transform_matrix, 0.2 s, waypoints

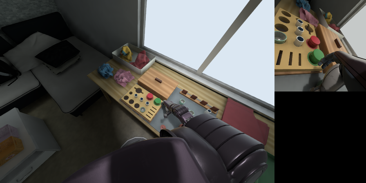R 295 -319 842, 0 1 -100, 99 -15 0, 59, tips 13 4 105, 20 74 105, 5 75 105, -8 34 55, -18 33 50. Base. Head -21 57. Camera 114 -27 1510, 51 -19 -84, -35 -94 0
matrix: 0.148 0.989 0.002 0.295 0.989 -0.148 0.005 -0.319 0.006 0.001 -1.000 0.842; gripper: 0.059; thumb: 0.013 0.004 0.105; index: 0.020 0.074 0.105; middle: 0.005 0.075 0.105; ring: -0.008 0.034 0.055; little: -0.018 0.033 0.050
base: 0.000 0.000 0.000
head: -0.359 1.001

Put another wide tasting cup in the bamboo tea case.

matrix: 0.119 0.993 -0.001 0.271 0.993 -0.119 0.001 -0.372 0.001 -0.002 -1.000 0.841; gripper: 0.058; thumb: 0.013 0.003 0.105; index: 0.020 0.074 0.106; middle: 0.005 0.076 0.105; little: -0.017 0.033 0.049
head: -0.357 1.001
